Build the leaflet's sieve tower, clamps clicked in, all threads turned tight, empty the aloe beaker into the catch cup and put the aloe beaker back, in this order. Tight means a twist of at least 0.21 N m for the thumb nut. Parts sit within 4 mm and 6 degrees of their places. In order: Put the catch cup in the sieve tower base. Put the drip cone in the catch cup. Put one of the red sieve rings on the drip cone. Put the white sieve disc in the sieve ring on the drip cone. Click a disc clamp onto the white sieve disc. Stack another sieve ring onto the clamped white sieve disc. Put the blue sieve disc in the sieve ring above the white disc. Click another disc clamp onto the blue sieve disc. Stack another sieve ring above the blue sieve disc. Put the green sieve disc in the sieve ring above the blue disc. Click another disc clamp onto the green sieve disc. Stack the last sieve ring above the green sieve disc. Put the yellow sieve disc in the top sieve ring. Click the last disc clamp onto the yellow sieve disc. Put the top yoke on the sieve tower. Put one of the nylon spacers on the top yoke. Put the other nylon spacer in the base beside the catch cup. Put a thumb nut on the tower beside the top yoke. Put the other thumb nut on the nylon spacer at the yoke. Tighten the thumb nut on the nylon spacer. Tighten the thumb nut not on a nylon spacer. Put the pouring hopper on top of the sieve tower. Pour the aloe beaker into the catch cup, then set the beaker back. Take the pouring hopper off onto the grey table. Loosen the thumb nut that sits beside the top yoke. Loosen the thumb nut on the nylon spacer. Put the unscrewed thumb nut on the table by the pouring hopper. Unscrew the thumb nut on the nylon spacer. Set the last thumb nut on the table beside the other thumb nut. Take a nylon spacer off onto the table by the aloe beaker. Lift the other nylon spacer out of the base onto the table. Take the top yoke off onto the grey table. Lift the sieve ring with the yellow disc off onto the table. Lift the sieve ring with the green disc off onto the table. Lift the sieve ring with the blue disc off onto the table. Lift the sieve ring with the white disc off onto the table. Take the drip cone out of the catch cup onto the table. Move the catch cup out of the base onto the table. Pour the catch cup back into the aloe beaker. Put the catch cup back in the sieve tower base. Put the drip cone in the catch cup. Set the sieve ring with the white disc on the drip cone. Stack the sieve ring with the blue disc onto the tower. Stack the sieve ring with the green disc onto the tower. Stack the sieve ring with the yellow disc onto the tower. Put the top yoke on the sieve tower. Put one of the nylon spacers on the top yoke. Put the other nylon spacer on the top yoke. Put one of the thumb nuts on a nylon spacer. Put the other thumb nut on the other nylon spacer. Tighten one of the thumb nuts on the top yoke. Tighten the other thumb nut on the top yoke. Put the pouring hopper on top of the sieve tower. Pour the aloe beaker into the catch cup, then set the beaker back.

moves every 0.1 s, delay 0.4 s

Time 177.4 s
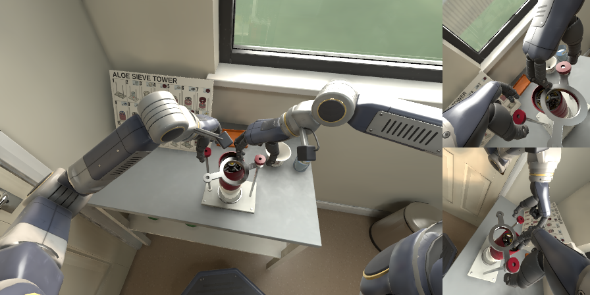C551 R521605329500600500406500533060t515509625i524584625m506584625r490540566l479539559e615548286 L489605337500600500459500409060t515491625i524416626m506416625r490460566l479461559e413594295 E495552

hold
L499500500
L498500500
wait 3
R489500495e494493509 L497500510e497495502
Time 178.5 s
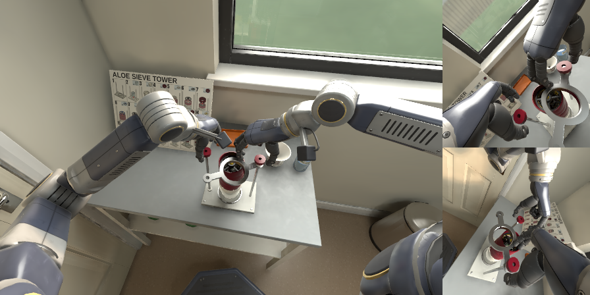C551 R521605329500600500406500534060t515509625i524584625m506584625r490540566l479539559e615548286 L489605338500600500459500409060t515491625i524416626m506416625r490460566l479461559e413594295 E495552

R498500517t498504499 L520500502t504490500
R507500518 L521500492t507491500
R515500515t492501499 L518500484t510494501
R520500506t491496500 L511500479
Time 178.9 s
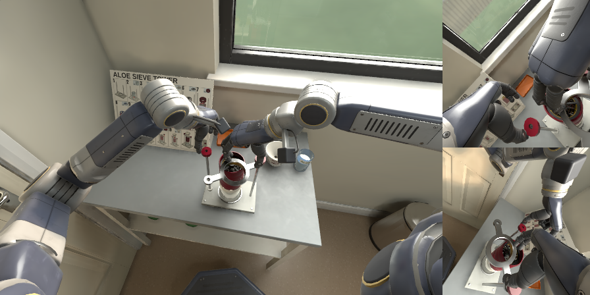C551 R512605328500600500406500533061t517507625i524584625m506584625r490540566l479539559e611544294 L489605346499600500459499409065t511496624i524416626m506416625r490460566l479461559e413591297 E495552

R520500495t493491500 L501501479t509510502
R513500485t497489500e510500486 L489502484t507515502
R504500479t501490500e505495490 L480501493t503517501
R493500479t504492501 L478501504t498516500
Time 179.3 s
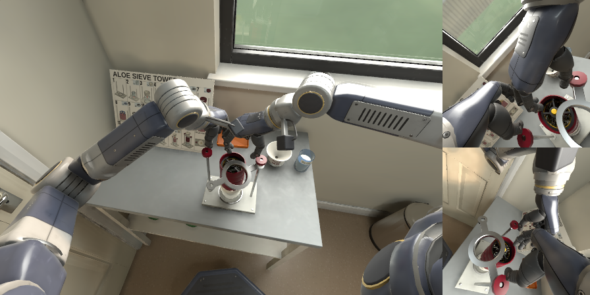C551 R515605334500600500406500534050t516519623i524584625m506584625r490540566l479539559e610546294 L495605343500600500458500409046t511476623i524416626m506416625r490460566l479461559e418590299 E495552

R485500483t508496501 L481501512t493513500
R481500492t509501501 L490500517t490506500
R482500502t508506501 L500500517t489497500
R488500512t505508501 L511500512t490490500
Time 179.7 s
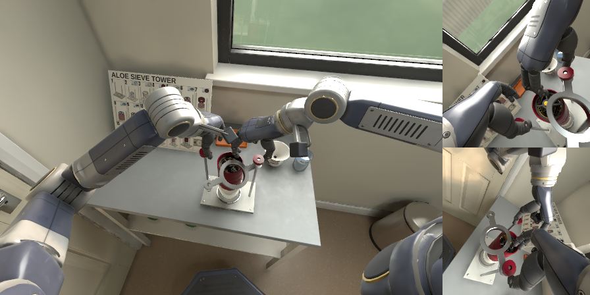C551 R518605330500600500406500533062t506506623i524584625m506584625r490540566l479539559e612546290 L490605340500600500459500409058t528488624i524416626m506416625r490460566l479461559e414592297 E495552

R497500518t501508501 L519500505t494488500
R507500519t497508500 L522500495t502487500e510496507
R516500515t493504500 L520500486t507489501
R520501506t491499499 L513500480t513491502
